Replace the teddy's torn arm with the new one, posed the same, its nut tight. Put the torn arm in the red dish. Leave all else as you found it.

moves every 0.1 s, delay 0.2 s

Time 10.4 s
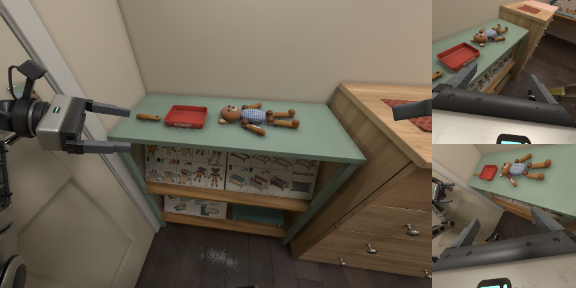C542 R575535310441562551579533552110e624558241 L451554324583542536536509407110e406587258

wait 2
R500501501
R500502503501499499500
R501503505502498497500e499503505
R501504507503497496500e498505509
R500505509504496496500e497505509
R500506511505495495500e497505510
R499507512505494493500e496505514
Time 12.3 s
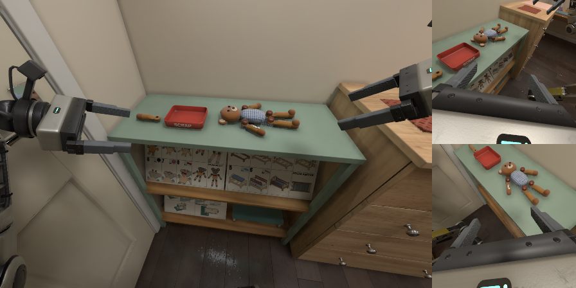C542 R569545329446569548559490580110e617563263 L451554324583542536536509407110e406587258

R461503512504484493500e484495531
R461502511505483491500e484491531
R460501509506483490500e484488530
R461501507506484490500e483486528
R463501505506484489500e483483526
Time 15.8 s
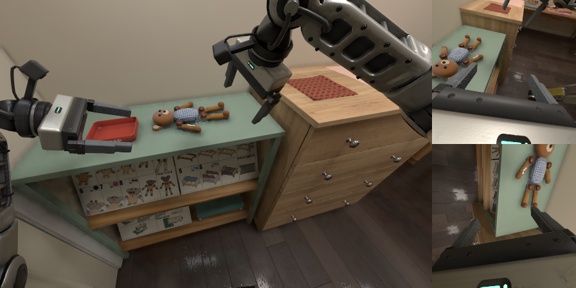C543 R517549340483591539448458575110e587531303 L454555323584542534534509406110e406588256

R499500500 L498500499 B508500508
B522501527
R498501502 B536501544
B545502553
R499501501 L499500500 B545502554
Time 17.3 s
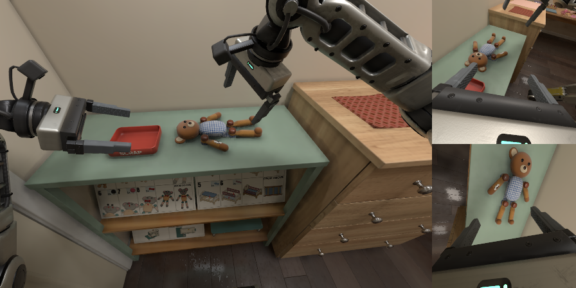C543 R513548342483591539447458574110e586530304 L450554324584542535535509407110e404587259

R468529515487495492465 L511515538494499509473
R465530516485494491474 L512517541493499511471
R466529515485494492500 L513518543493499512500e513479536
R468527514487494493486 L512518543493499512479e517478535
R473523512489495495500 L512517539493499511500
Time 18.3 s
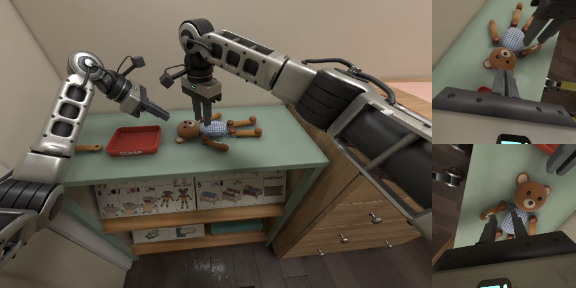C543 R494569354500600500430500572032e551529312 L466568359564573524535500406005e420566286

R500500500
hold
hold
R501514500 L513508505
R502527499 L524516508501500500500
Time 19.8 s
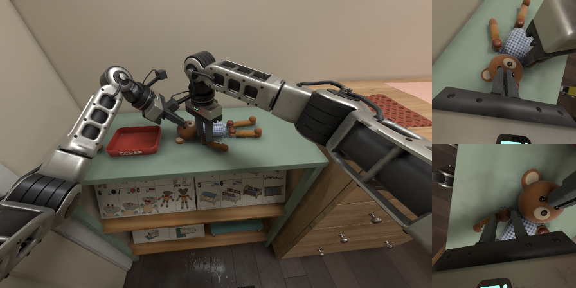C542 R489586354500600500431500572032e547539312 L470580366562574524535501406005e420569289

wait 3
R500500501500482500500 L500510500
R500500501500464500500 L500511500
R500500501500457500500 L500512500
R500500501500456500500
R500500501500456500500
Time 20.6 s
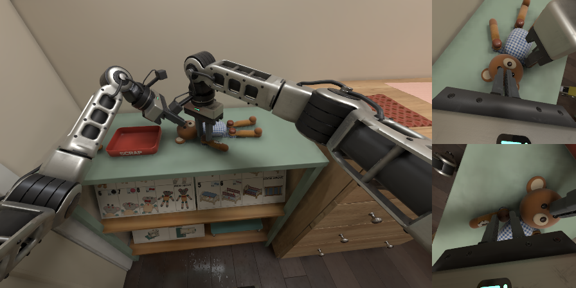C542 R489586354500600500419500558025e547538312 L470580366562574524535501406005e420569289

R500500501500457499500
R500500501500457499500
R500501501500459500500
R500501501500475500500
hold
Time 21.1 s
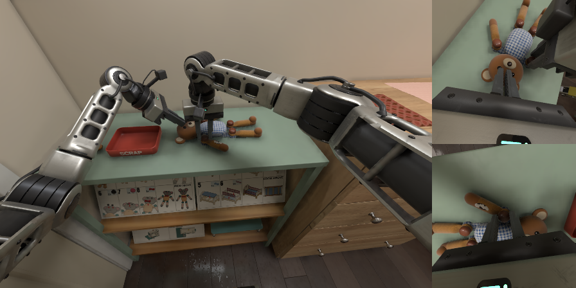C542 R489586354500600500404500472025e547537312 L470580366563574524535501406005e420569289

R500501501499499500500
hold
R500501501500500500500
hold
hold
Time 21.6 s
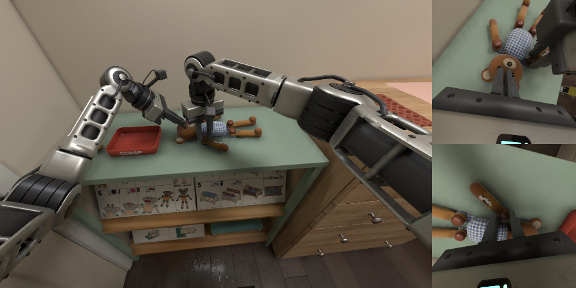C542 R489586354500600500413500451025e547536312 L470580366563574525535501406005e420569289

hold
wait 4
R500502501500521500510
R500502501500542500505e498506500
R500501501499549500500 Le505504500
R500501501499549500500
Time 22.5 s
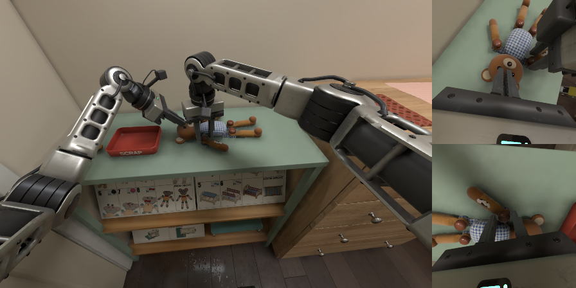C542 R489586354500600501404500471035e547536312 L470580366563574524535501406005e420569289

R500501502500550500500
R499501501500550500500
R499501501500550500500
R500501501500542500490
R500501501500505500500
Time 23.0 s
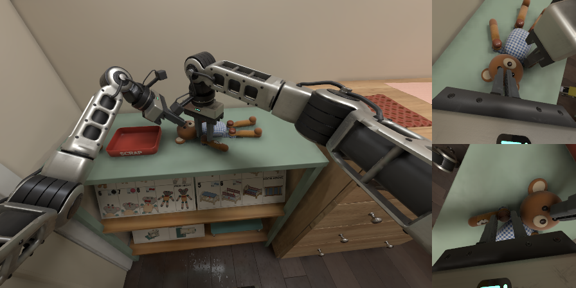C542 R489586354500600500415500553030e547539312 L470580366563574525535501406005e421569289

R500501501500466500500
R500501501500449500500
R500501501500445500500
R500501501500445500494
R500501501500445500500
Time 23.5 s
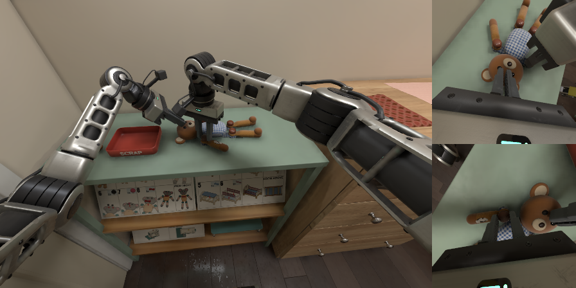C542 R489586354500600500406500534025e547538312 L470580366563574525535501406005e421569289

R500501501500445499500
R500501501500453499510
R500501501499492500505e498503500
R500501501499533500500
R500501501500551500500
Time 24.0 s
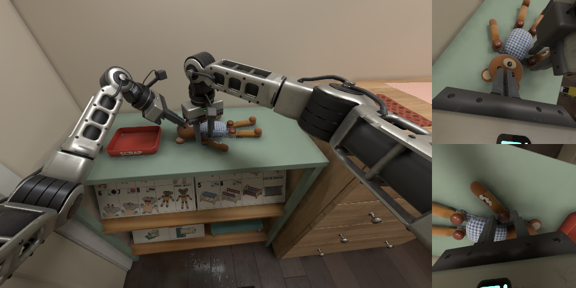C542 R489586354500600500415500447035e547536312 L470580366563574525535501406005e421569289

R500500501500555500500
R500501501500555500500
R500501502500555500500
R499501501500555500500
R500501501500547500490
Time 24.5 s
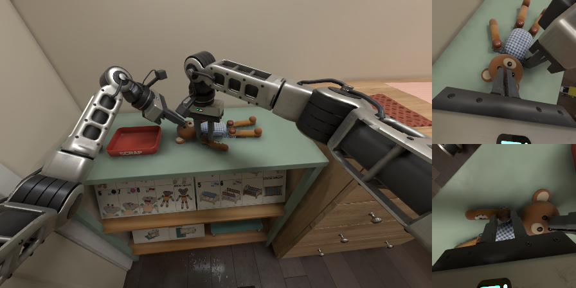C542 R489586354500600500408500540030e547538312 L470580366563574525535501406005e421569289

R500501501500508500500
R500501501499467500500
R500501501499449500500
R500501501500445500495
R500501501500445500500e500501500
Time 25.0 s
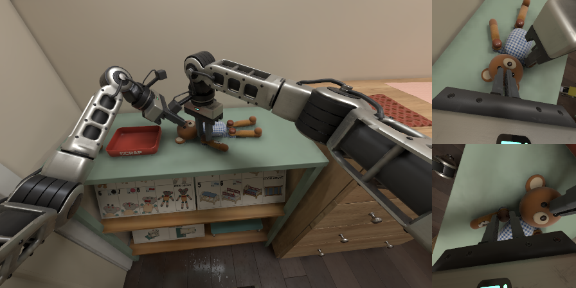C542 R489586354500600500415500553024e547538312 L470580366563574525535501406005e421569289

R500501501500445500500
R500501501500445500500
R500501501500453500510
R500501501500492500506
R500501501500533500500
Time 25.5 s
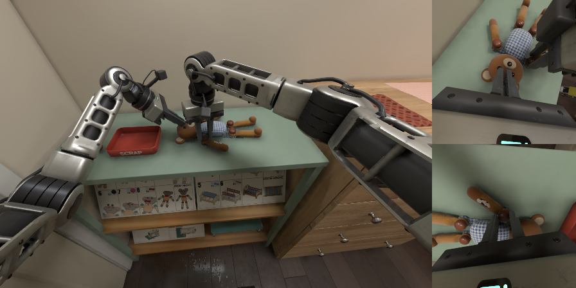C542 R489586354500600500411500454024e547537312 L470580366563574525535501406005e421569289

R500501501499551500500
R500501501499554500500
R500501501500555500500
R500501501500555500500
R500501501500555500500
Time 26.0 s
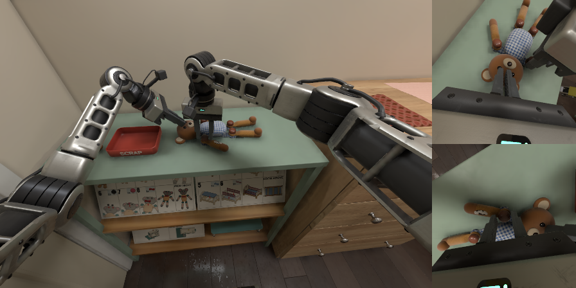C542 R489586354500600500402500519030e547537312 L470580366563574525535501406005e421569289

R499501501500547500490e498507499
R499501501500508500500
R500502501500468500500
R500502501500449500500
R500502501499445500494
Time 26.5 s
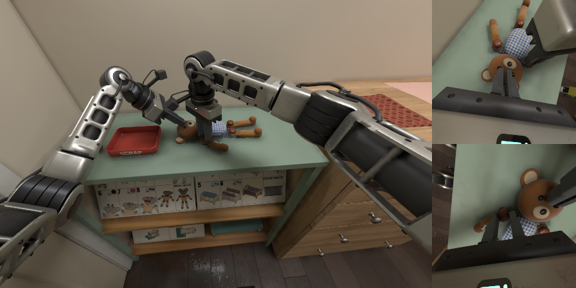C542 R489586354500600501427500569025e546539312 L470580366563574525535501406005e421569289

R500502501499445500500
R500502501500445499500
R500502501500445500500
R500502501500452500510
R500502501500489500505
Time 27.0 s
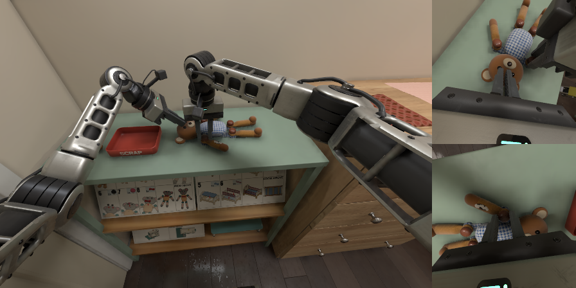C542 R489586354500600500404500473025e547537312 L470580366563574525535501406005e421569289

R500501502500528500500
R500501502500545500500
R500501501499549500500
R500501501499549500500
R500501501500548500500
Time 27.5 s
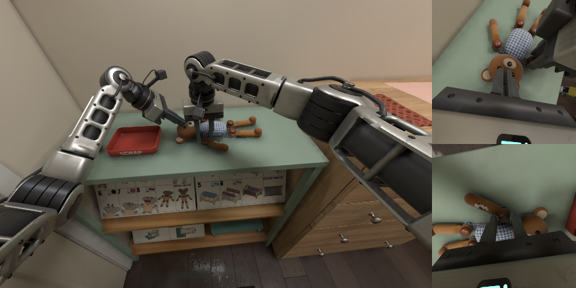C542 R489586354500600500400500491030e547537312 L470580366563574525535501406005e421569289

R499501501500548500500e499506499
R500501501500545500500
R500501501500528500500
R500501501500510500500
hold
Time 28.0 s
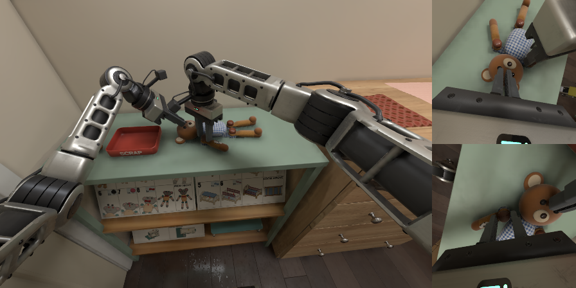C542 R489586354500600500429500570030e547539312 L470580366563574525535501406005e421569289

hold
R500501501500479500491
R500501501500459500500
R500500501499452500500
R500501501499451500500
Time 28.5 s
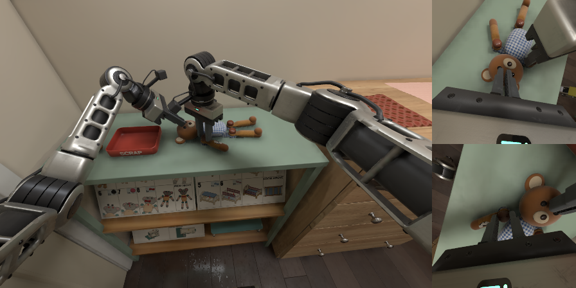C542 R489586354500600501423500564025e547539312 L470580366563574525535501406005e421569289

R500501501500451500494
R500501501500452500500
R500501501500452500500
R500501501500459500510
R500501501500495500505
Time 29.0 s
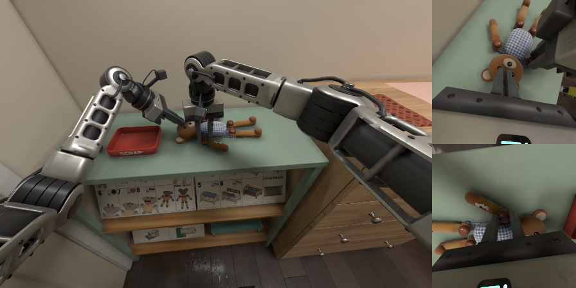C542 R489586354500600500405500468025e547537312 L470580366563574525535501406005e421569289

R500501501500534500500
R500501501500551500500
R500501501500555500500e498506500
R500501501499555500500
R500501501499555500500
